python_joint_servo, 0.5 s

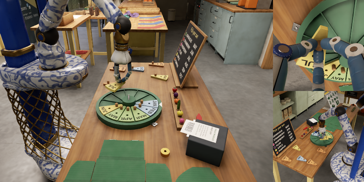R joints -2 28 -12 105 5 51 24, 489 -67 101, -7 -2 -100, 80 -60 -5, 7, tips 0 -10 146, 11 6 146, -10 6 147. Torso joints 504. Base. Camera 824 -860 527, -26 83 -50, 95 30 0
arm.servo_j([-0.031, 0.496, -0.213, 1.830, 0.086, 0.897, 0.423])
arm.gripper.move(0.007)
arm.move_thumb(0.000, -0.010, 0.146)
arm.move_index(0.011, 0.006, 0.146)
arm.move_middle(-0.010, 0.006, 0.147)
torso.move(0.504)
base.move(0.000, 0.000, 0.000)

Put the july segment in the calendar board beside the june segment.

arm.servo_j([-0.003, 0.608, -0.416, 1.692, 0.199, 0.971, 0.952])
arm.gripper.move(0.000)
arm.move_thumb(0.000, 0.003, 0.138)
arm.move_index(-0.006, -0.004, 0.135)
arm.move_middle(0.009, -0.005, 0.135)
